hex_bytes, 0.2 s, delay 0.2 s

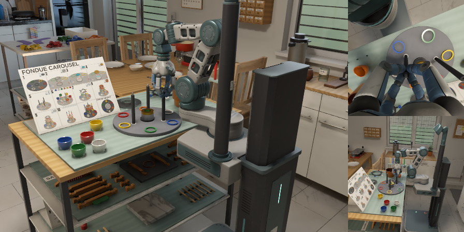R -43 509 1483, 0 100 0, -91 0 42, 9, tips 0 -14 156, 14 0 157, 0 14 157, -14 0 157. Base. Camera 673, 0 39 92, 100 -1 0

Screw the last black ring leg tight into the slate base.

800800800805800D93FFF800800800800800800800800800800800800800800800
